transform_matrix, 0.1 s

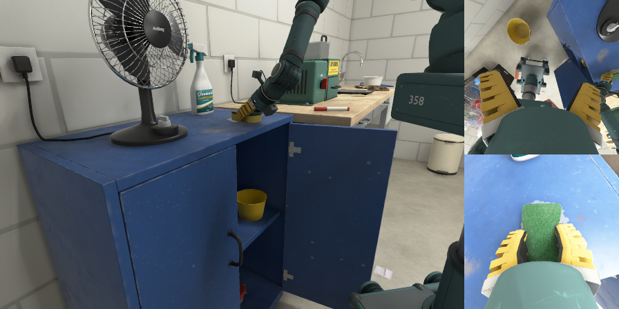R 435 -527 444, 43 -63 -64, -83 -56 0, 41. L 580 -44 779, 0 0 -100, 0 -100 0, 87. Camera 611 334 592, -13 -94 -32, -99 14 -3
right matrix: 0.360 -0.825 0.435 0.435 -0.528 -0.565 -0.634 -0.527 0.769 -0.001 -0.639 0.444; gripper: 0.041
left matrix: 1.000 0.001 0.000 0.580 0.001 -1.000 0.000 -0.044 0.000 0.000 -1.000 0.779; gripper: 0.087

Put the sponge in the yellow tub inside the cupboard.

right matrix: 0.361 -0.827 0.431 0.425 -0.529 -0.563 -0.635 -0.531 0.768 0.002 -0.641 0.443; gripper: 0.037
left matrix: 1.000 0.001 0.000 0.580 0.001 -1.000 0.000 -0.045 0.000 0.000 -1.000 0.779
